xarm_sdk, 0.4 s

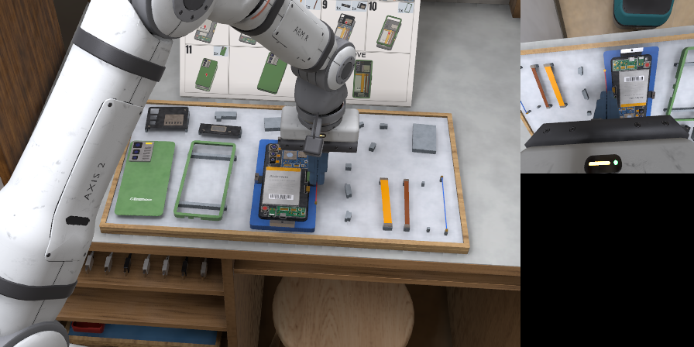R 532 -264 61, 0 -1 -100, -11 99 -1, 0. Base. Camera -281 -346 912, 68 14 -72, 19 -98 -1
arm.set_servo_cartesian([532.4, -264.0, 60.8, -179.7, 0.1, -173.5])
arm.set_gripper_position(0)
base.move(0.0, 0.0, 0.0)

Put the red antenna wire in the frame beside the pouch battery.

arm.set_servo_cartesian([532.1, -240.5, 50.3, -179.9, 0.1, -173.5])
arm.set_gripper_position(3)
